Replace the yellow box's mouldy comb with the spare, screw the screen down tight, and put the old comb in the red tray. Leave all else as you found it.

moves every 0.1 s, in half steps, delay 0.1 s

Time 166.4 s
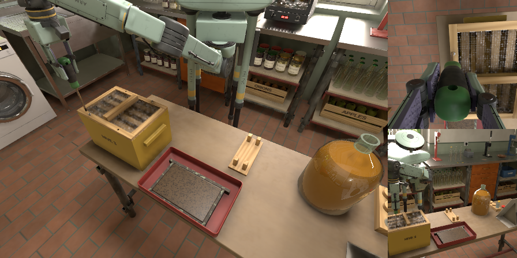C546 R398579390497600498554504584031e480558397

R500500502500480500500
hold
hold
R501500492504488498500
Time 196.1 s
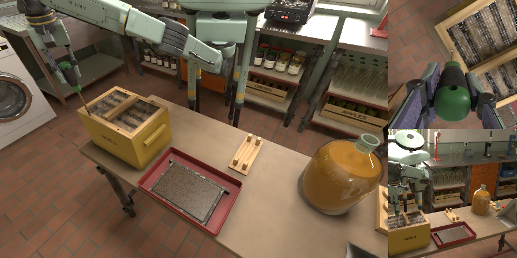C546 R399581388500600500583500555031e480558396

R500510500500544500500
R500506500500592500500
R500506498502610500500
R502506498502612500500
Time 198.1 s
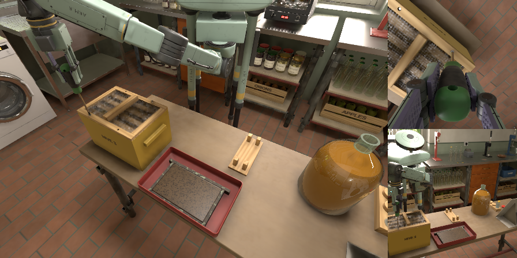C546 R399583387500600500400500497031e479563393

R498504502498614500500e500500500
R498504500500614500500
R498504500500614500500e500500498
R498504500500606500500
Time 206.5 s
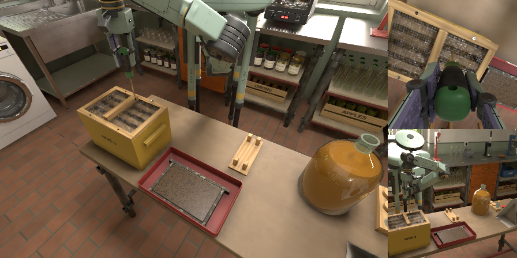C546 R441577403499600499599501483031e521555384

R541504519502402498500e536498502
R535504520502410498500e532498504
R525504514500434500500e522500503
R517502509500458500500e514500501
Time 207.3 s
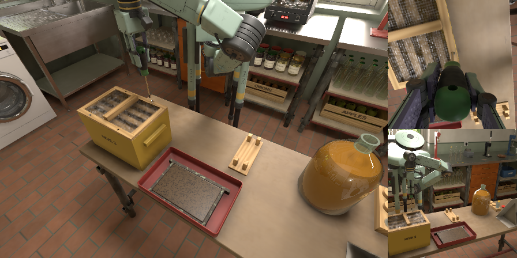C546 R453578408500600500571500570031e531555384

hold
R506502498500488500500
R510504495500476500500e516500501
R510504495502476500500e514504499
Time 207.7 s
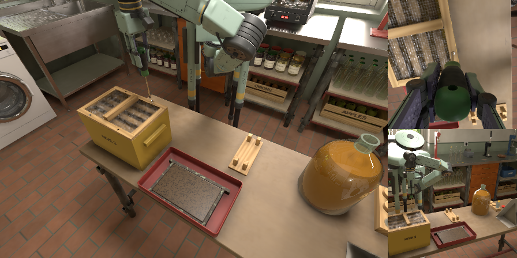C546 R453579408500600500569500573031e532554385

R506506496502482500500e510502499
R504506498500490500500
R502508500
R500510500
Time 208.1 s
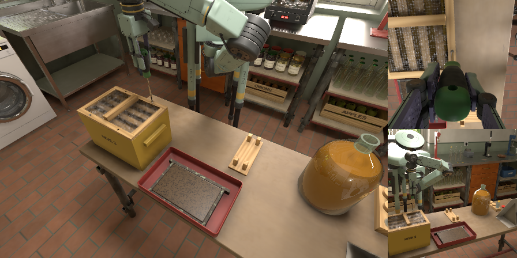C546 R455580407500600501558500582031e535555385

R500512500500508500500
R500508500500546500500
R500504502500586500500e463552462
R500504500500604500500e461554462
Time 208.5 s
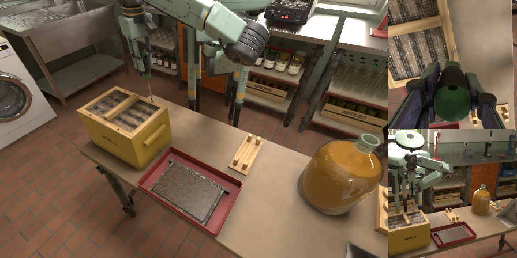C546 R455582407500600500575500566031e534557383

R502504500502610500500e479532479
R502504500502610500500e498512494
R502504500500612500500e502502500
R502504500502612500500e502502500
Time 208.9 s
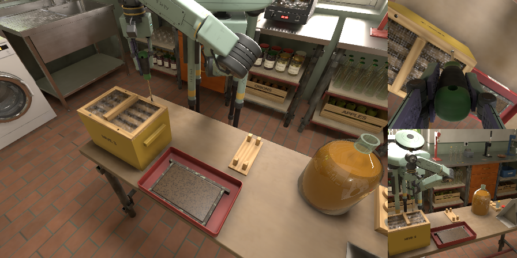C546 R455582408500600500600500500031e529564378

R502504498502608500500e502500500
R502504498500608500500e502500500
R502504500500610500500e502500500
R500504498500608498500e502500500
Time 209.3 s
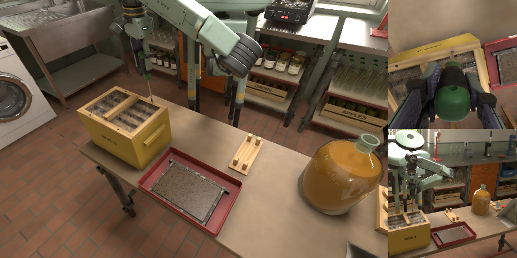C546 R455582407500600500560500420031e529564378

R500504498500610498500e500500500
R500504498500610498500e502502498
R500504498500610500500e502502498
R500504496500610500500e502502500
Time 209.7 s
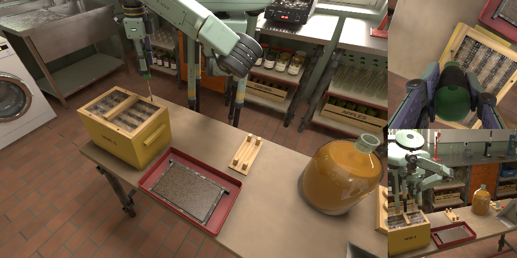C546 R455582407500600499481499402031e529564378

R500504496500610498500e500502500
R498504498500608498500e500502500
R498504498500610500500e500500500
R498504498500610500500e500502498
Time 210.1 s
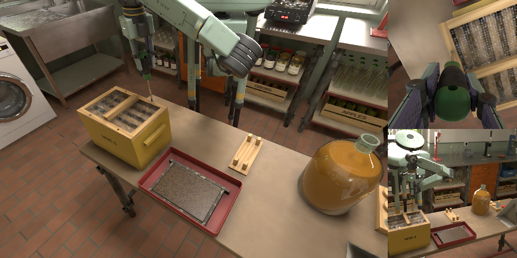C546 R455582407500600500415500447031e529564378

R498504498500610500500e500502498
R498504500500610500500e498502498
R498504500500608500500e498502498
R498504500500608500500e498502498
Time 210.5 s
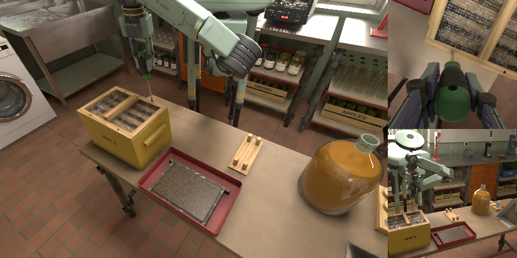C546 R455582407500600500404500527031e529564378

R498504500500610500500e500502500
R498504500500612500500e500502500
R498504500500610500500e500502498
R498504502500610500500e500502498
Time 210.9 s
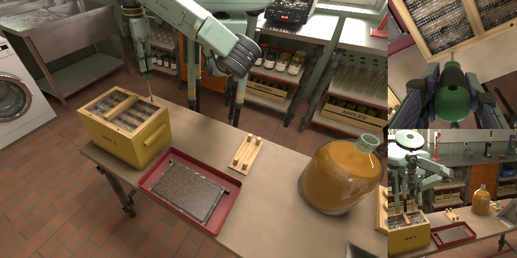C546 R455582407500600500455500589031e528565378

R500504502500602500500e500502500
R500504500500564500500e502502500
hold
hold
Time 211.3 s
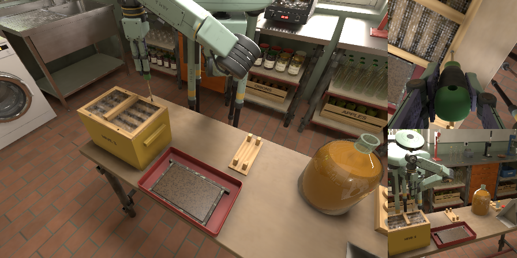C546 R455582407500600500512500599031e528565378

hold
R500496500500496500500
R500490500500486500500
R500490498500452500500e524464523
R500496498500416498500e528462526
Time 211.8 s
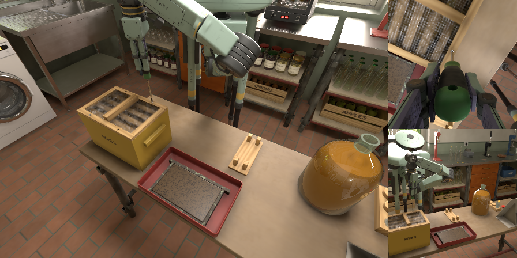C546 R455581407500600500508500600031e529563379

R500498500500396500500e521472521
R500500498500390502500e517484513
R502500498500386500500e511492507
R502500500500390500500e504500500
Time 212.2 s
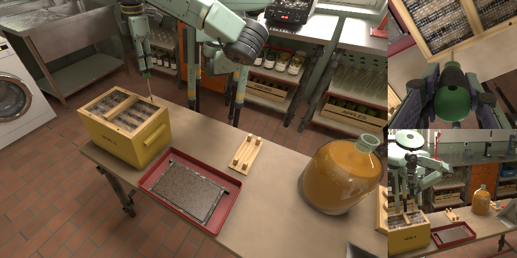C546 R455581407500600500438500579031e534557383

R502498498500390500500e502502498
R502500498500386500500e502502500
R502500500500386500500e511490509
R502500502500386500500e513486511
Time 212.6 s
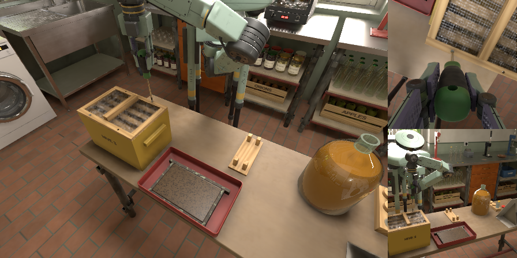C546 R455581406500600500400500506031e534557384

R502498502500386500500e506494506
R502500500500388500500e502500500
R500500502500388500500e502500500
R500500502500388500500e500500500
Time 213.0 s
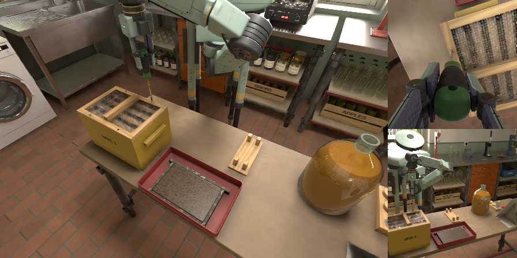C546 R455581407500600500432500427031e536555385

R500500502500386500500e500502500
R500500502500388500500e500502498
R500500502500388500500e498500498
R500498502500386500500e498500500
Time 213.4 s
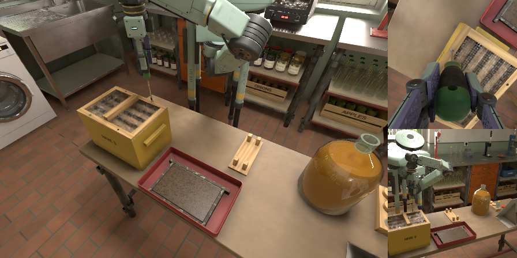C546 R455581407500600500510500401031e536555385

R500500502500386500500e498500500
R498500502500386500500e496500498
R498500500500386500500e496500498
R498500500500390500500e496500500
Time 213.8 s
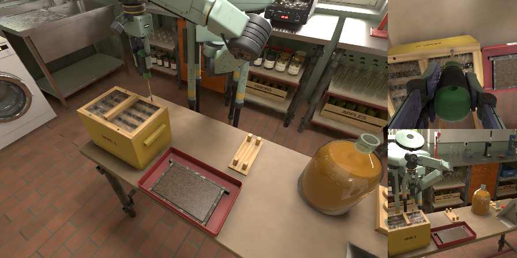C546 R455581408500600500583500444031e535555385

R498500500500388500500e496500500
R498500500500396500500e496502498
R500506500500436500500e495510492
R500512500500486500500e491522483
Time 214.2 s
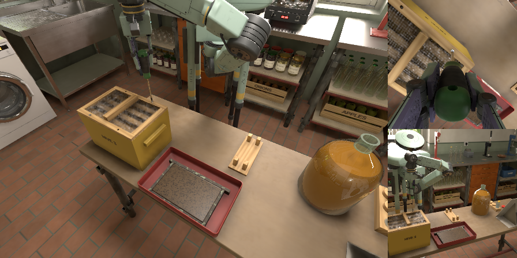C546 R455581407500600500597500524031e535555385

R500510500500546500500e474540470
R500506500500590500500
R500506498502608500500e474538476
R502506498502616500500e491518489
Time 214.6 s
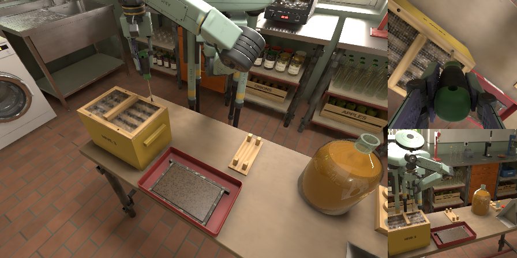C546 R455582408500600499600500500031e530562379

R502504500500616500500e502508496
R502504498500614500500e502504498
R500504498500614500500e502502498
R500504498500614500500e504502500
